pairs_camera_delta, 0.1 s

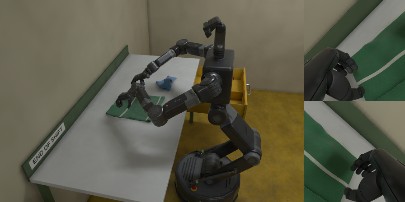R -109 -101 2034, -7 81 58, -98 -17 12, 40, tips 15 19 124, 21 74 125, 4 74 125, -13 75 122, -28 76 109. L -189 33 1841, -6 79 60, 89 32 -33, 40, tips 15 -19 124, 21 -75 125, 4 -74 125, -13 -75 122, -28 -76 110. Base. Camera 1932, -5 -83 -56

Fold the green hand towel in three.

R: position x=-50 y=-7 z=+14 rotation rx=-0.7 ry=+0.7 rz=-2.8 grip=+1 thumb thumb_x=+0 thumb_y=+0 thumb_z=+0 index index_x=+0 index_y=+0 index_z=+0 middle middle_x=+0 middle_y=+0 middle_z=+0 ring ring_x=+0 ring_y=+0 ring_z=+0 little little_x=+0 little_y=+0 little_z=+0 | L: position x=-45 y=-6 z=+13 rotation rx=-1.7 ry=+0.8 rz=-2.9 grip=+1 thumb thumb_x=+0 thumb_y=+0 thumb_z=+0 index index_x=+0 index_y=+1 index_z=+0 middle middle_x=+0 middle_y=+0 middle_z=+0 ring ring_x=+0 ring_y=+0 ring_z=+0 little little_x=+0 little_y=+1 little_z=+0 | base forward=+0 left=+0 turn_left=+0.0
